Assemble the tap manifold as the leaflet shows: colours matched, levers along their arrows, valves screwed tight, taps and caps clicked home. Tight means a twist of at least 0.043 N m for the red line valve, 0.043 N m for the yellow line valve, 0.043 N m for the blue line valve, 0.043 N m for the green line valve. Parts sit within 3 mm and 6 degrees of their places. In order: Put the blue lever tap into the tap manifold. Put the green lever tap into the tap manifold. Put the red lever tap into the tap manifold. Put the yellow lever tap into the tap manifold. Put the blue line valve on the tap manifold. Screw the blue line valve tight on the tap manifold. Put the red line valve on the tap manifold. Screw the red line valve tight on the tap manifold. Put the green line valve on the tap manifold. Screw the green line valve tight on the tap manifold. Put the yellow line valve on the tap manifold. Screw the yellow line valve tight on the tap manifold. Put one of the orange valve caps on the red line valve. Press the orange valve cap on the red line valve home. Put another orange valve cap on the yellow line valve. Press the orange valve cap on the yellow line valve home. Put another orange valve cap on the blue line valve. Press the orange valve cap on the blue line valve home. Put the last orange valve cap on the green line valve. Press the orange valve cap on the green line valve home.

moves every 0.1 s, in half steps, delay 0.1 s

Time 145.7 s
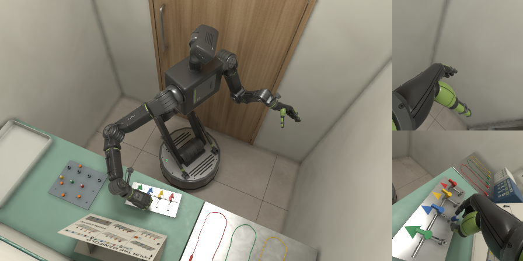C560 R444873358500600501597500474013t515527624i515566625m507543574r490541566l479539560e404827434 L645841460533549420410492458096t515512623i521394624m504394625r487393622l472396602e582873533

R500498504
R500496502498498500500
hold
hold
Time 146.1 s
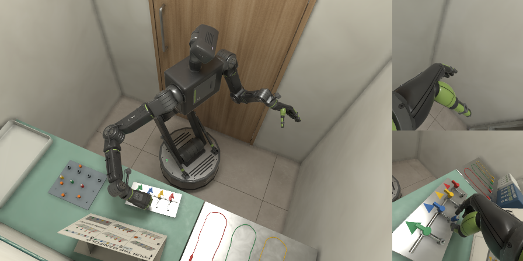C560 R443873358500600500598500480013t515527624i515566625m507543574r490541566l479539560e405826432 L645841460533549420410491458096t515512623i521394624m504394625r487393622l472396602e582873533

Rt500504500i500498500
Rt500505500i500497500
R502498504t500505500
Rt500504500i500497500
Rt499504500i500497500
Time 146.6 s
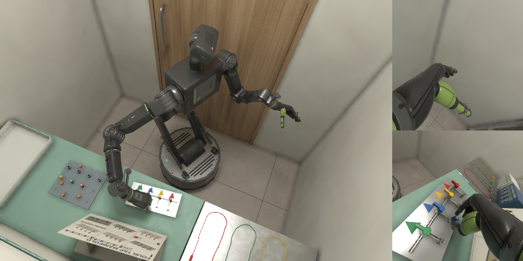C560 R444873358500600500598500479008t516531624i515564625m507543574r490541566l479539560e405826432 L645841460533549420410492458096t515512623i521394624m504394625r487393622l472396602e582873533

Rt499504500i500497500
Rt499500500i500496501
Rt500499500
Ri501495500
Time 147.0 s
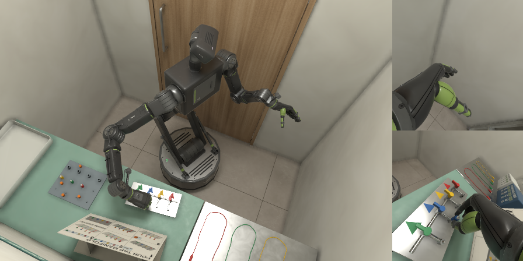C560 R443873358500600500598500479004t515533625i516561626m507543574r490541566l479539560e405826432 L645841460533549420410492458096t515512623i521394624m504394625r487393622l472396602e582873533

Rt501506498i501494498
Rt501513496i502489495m500500497r500500498l500500498
Rt502519494i503484493r500500497
R500496502500502500500i503483493m500500497l501500497
